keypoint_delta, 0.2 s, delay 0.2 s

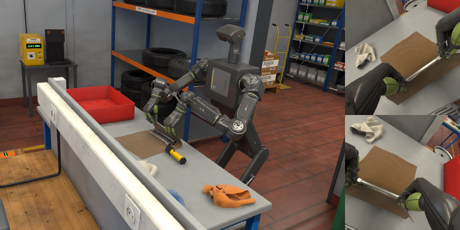R -45 742 1820, 31 95 -1, -82 26 -51, 0, tips 14 42 125, 20 52 126, 4 50 126, -13 47 122, -27 49 109. L 53 746 1698, 13 95 29, 82 -26 50, 0, tips 14 -43 126, 21 -53 126, 4 -50 126, -13 -47 122, -28 -49 109. Base. Camera 1670, 3 36 93, 100 -8 0

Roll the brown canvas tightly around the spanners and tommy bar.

R488507492518492511511498507t503522492i500486494m501493496r500500500l500500500 L487507493514494508515497509t502476492i499515494m501507497r500500500l500500500 B500500500
